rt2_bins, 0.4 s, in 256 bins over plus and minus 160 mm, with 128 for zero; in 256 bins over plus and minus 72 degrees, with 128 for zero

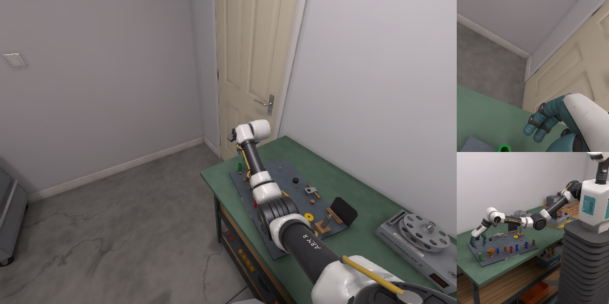R 657 -347 986, 0 0 -100, 99 -11 0, 33, tips 15 23 124, 24 71 125, 6 71 125, -10 40 66, -22 38 59. Base. Head -22 38. Camera 77 -37 1524, 72 -29 -62, -38 -93 0

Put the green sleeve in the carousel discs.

0 132 133 107 128 128 129 168 128 128 128 128 128 128 128 128 128 128 128 128 128 128 128 128 128 128 128 128
